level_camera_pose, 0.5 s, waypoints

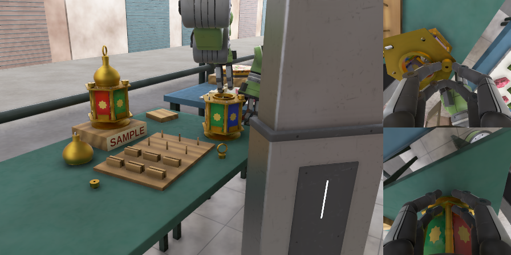R 190 380 1152, -31 93 -20, 54 0 -84, 17, tips 19 -17 147, 18 17 147, -18 17 147, -18 -17 146. L 129 260 1161, 13 99 -3, 18 1 98, 15, tips 19 15 145, 18 -16 145, -18 -5 141, -18 4 141. Base. Camera 422, 0 34 94, 100 0 0
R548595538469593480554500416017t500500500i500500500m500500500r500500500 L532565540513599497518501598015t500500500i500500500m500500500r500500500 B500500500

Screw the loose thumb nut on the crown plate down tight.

R548597538469593480554500416017m500506503 L532565539512599495540500591000t499468481i500546468m500532477r500468477
